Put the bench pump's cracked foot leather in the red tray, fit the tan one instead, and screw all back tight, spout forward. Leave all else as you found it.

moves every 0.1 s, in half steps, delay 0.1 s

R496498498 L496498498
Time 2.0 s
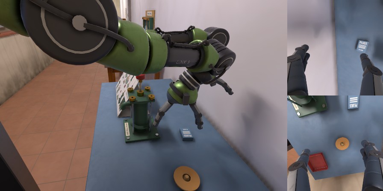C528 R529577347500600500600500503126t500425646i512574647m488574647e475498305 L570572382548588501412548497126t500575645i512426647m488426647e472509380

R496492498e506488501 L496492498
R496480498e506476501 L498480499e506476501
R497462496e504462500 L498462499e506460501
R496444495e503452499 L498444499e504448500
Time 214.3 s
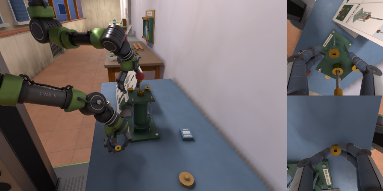C528 R475619358500600500402500482018t500481644i512516645m488517646e399513316 L485572407500600500575500566062t500540646i512461647m488461647e392514428

R518370502500524500500 L482458519500486500500t500490498i500508498m500507499
R525350509500532500500t500520492i500481491m500481492 L465486540500490500500t500496500i500505500m500504500
R532340525500536500500t500523490i500478490m500478490 L443530568500494500500t500490498i500509499m500508499
R534340542500540502500t500526488i500476488m500476489 L424564590500494500500t500480493i500517496m500517496
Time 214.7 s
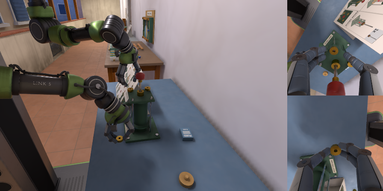C528 R478599358501600500400501495018t500481644i512516645m488517646e394512312 L482565411500600500570500572041t500529645i512471646m488471646e388514430

R536344561500540502500t500528487i500475488m500475489 L410586606t500502500i500499500m500500501
R537352579500542502500 L402594614500494500500m500495501
R535364597500542500500 L398592616t500512504m500492502
R530380609500544500500 L396590617500496498500
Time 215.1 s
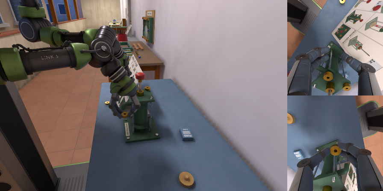C528 R484577366500600500401500515018t500481644i512516645m488517646e400513315 L471577425500600500568500574033t500525644i512475646m488475646e376513433

R523418603500540500500 L394586617500496498500
R515460585500528500500 L392584616502494498500
R509500555500484502500t500525488i500477489m500477489 L395590611502494500500
R503522527500436502500t500520492i500482492m500482492 L401596602502494500500
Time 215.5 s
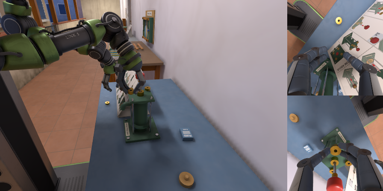C528 R488562384500600500407500536018t500481644i512516645m488517646e414514327 L452593447500600499565501576041t500530646i512472646m488472647e358509428

R500534510500400500500t500518493i500483493m500483493 L423600574
R500536502502390498500t500522491i500480491m500480491 L452596545
R502524500503416496500t500525489i500478490m500478490 L475568521502498498500
Rt500528486i500476488m500476488 L490538510
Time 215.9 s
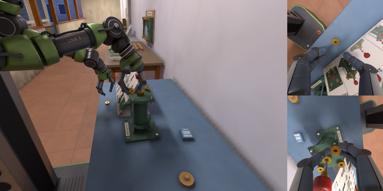C528 R488567386499600499400499494018t500481644i512516645m488517646e411514324 L441607458500600499564501577041t500530646i512471646m488472647e359509421

hold
Rt500523490i500480491m500480491
Rt500519493i500483493m500483493
hold
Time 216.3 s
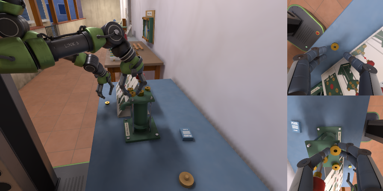C528 R489569386500600500404500473018t500481644i512515645m488516645e409514322 L440612459500600500563500577041t500530646i512471646m488472647e360510421

hold
hold
R498508500 L500528498
R496516499 L502558498
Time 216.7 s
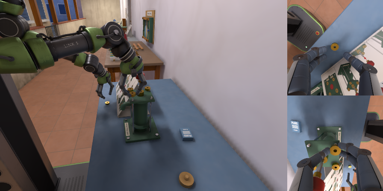C528 R489569386500600500404500473018t500480645i512515645m488516645e409514322 L440612459500600500563500577041t500530646i512471646m488472647e361510421

R496522499 L502576498
R498522498500506500500 L502574498
R498516498500542502500 L500552498
R498508498500582502500
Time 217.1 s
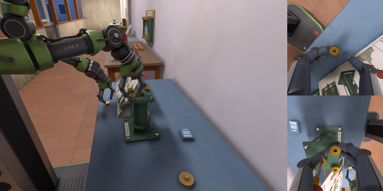C528 R489572386500600500403500474018t500480645i512515645m488516645e409514322 L441622459500600500563500578041t500530646i512471646m488472647e367511423

R498502498500614500500
R498500498498628498500t500523490i500481492m500481492 L498502500
R498500498498634498500t500526487i500479490m500479490
R498500498498636500500t500529485i500477489m500476489
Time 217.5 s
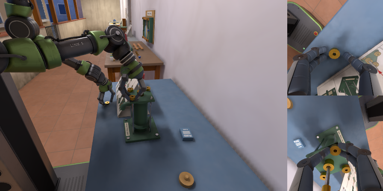C528 R489573386499600501403499525018t500480645i512515645m488516645e413514327 L441626459500600500563500577041t500530646i512471646m488472647e369512424

R498500498498638500500
R498498498498632500500
R498498498498596500500t500528486
hold
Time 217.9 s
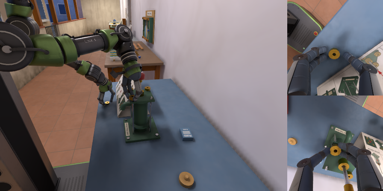C528 R488573386500600501453499588018t500481644i512515645m488516645e423512338 L441626459500600500563500577041t500530646i512471646m488472647e369512424

R498498498498522502500
hold
hold
Rt500523490i500480491m500480492
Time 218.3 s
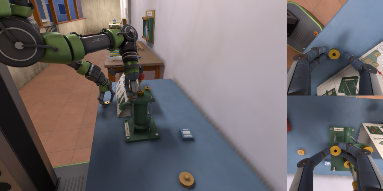C528 R488573386500600500467500595018t500481644i512515645m488516645e424511339 L441626459500600500563500577041t500530646i512471646m488472647e369512424

Rt500521492i500482493m500482493
Rt500524489i500480490m500480491
Rt500519492i500483492m500483493
L498498498
Rt500523490i500481491m500481492
Rt500526488i500479490m500478490
Rt500529486i500476489m500476489
hold
Rt500523489i500480491m500480491 L498500498
Rt500519492i500483493m500483493
Rt500510497i500491497m500491497 Lt500491500i500508500m500509500
R498496498t500501500i500499500m500499500 Lt500488500i500512500m500512500
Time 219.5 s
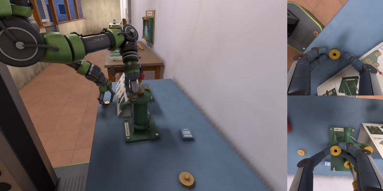C528 R488573386500600500468500595019t500481644i512516645m488517646e425511339 L440626459500600500563500577038t500528646i512473647m488473647e369512424

R498484498t500499500i500501500m500501500 Lt500489500i500512500m500511500
R498468498t500498500i500502500m500502500 Lt500491497i500507498m500507498
R489464506500482500500t500497499i500503499m500503499 Lt500481492i500514495m500514495
R470472518500450500500t500492500i500509500m500508500 Lt500474486i500520491m500520491
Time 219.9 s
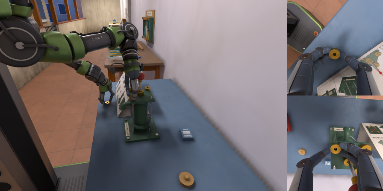C528 R488569386500600500466500594024t500478644i512519646m488520646e424511339 L441626459500600500563500577020t500518645i512481646m488482646e369512424

R453486531500420500500t500483501i500517501m500517501 Lm500520491
R443494537500404500500t500480501i500521501m500521501 Lt500475487i500523490m500523490
R440498543500396500500 L498484500t500474487i500525489m500525489
R438498542502394500500i500509500 L498462498t500472486i500527488m500526488
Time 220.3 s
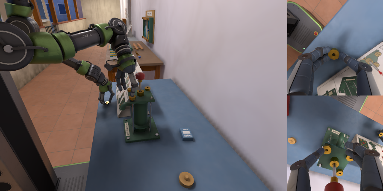C528 R482568391499600500432500573059t500461645i512536647m488537647e419512335 L440626459500600500563500577018t500516643i512481646m488482646e369512424

R448508534502410498500i500504500 L498454498
R467522520502442498500 L498464498t500473486
R497528505 Li500526488
R530524494i500501500
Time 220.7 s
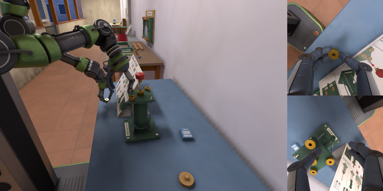C528 R474569396500600500406500535069t500456645i512542647m488543647e413514329 L440620459500600500563500577018t500516644i512481646m488482646e365511423

R547516481
R543510470
R529506461
R510504453t500497500
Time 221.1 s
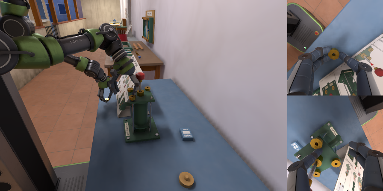C528 R481572394500600501405500532067t500459645i512543647m488543647e414513329 L440620459500600500563500577018t500516644i512481646m488482646e365511423

R492504449
R476504450
R463502464
R455500480t500507501
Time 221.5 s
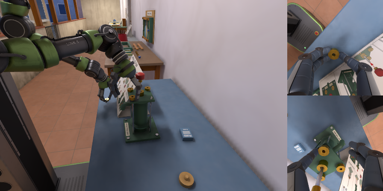C528 R481573387500600500405500532076t500449645i512543647m488543647e411514325 L441619459500600500563500577018t500516644i512481646m488482646e365511423

R448496503t500509501 L498498500
R441490527t500511501
R457488550t500512500
R490490567
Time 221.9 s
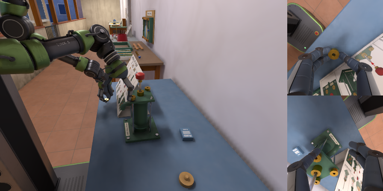C528 R472572388500600500406500534069t500457646i512543647m488543647e409514322 L440619459500600500563500577018t500516644i512481646m488482646e365511423

R525498556t500501500
R551506529t500497500 Lt500474487i500527488
R556508497
R547506473
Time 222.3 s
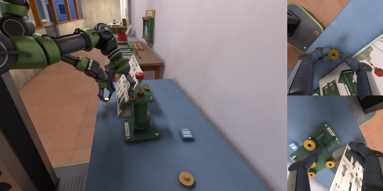C528 R477572396500600500406500533068t500458646i512543647m488543647e413514328 L440619459500600500563500577018t500516644i512481646m488482646e365511423

R529504461
R510504453t500497500
R494502452t500497500
R477502454
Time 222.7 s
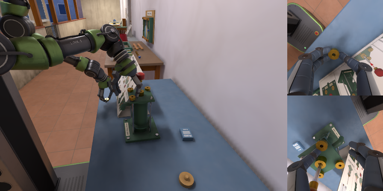C528 R482573390500600501405500532074t500452645i512543647m488543647e413514327 L441620459500600500563500577018t500516644i512481646m488482646e365511423

R462500466
R453498480t500506500
R447496501t500509500
R441492527t500511500
